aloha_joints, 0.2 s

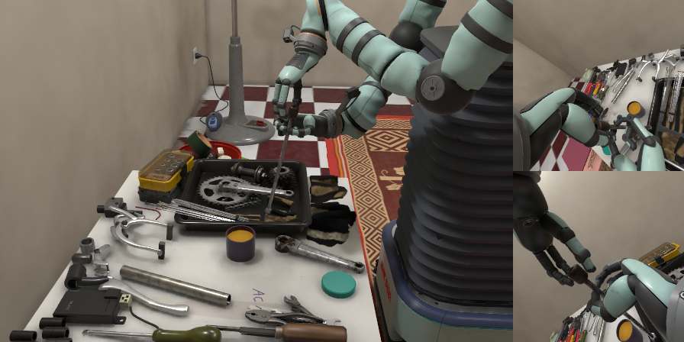R joints 31 11 -57 70 62 40 31, 492 80 605, 37 93 0, 93 -37 0, 0, tips 15 30 90, 18 44 91, 5 38 53. L joints 40 -2 -32 95 43 -163 162, 487 72 649, 0 0 -100, -50 -87 0, 38, tips 13 -14 105, 18 -64 105, 3 -64 105. Torso joints 117. Camera 483 937 969, 7 -88 -46, -100 -8 0
[0.693, -0.035, -0.559, 1.654, 0.746, -2.845, 2.824, 0.47, 0.013, -0.014, 0.105, 0.018, -0.064, 0.105, 0.003, -0.064, 0.105, 0.550, 0.200, -0.999, 1.214, 1.079, 0.704, 0.532, 0.00, 0.015, 0.030, 0.090, 0.018, 0.044, 0.091, 0.005, 0.038, 0.053, 0.117]

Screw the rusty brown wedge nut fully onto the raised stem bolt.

[0.694, -0.035, -0.561, 1.652, 0.745, -2.845, 2.824, 0.37, 0.013, -0.020, 0.105, 0.018, -0.059, 0.105, 0.003, -0.059, 0.105, 0.549, 0.200, -0.998, 1.214, 1.079, 0.703, 0.532, 0.00, 0.016, 0.038, 0.086, 0.017, 0.036, 0.086, 0.005, 0.038, 0.053, 0.117]
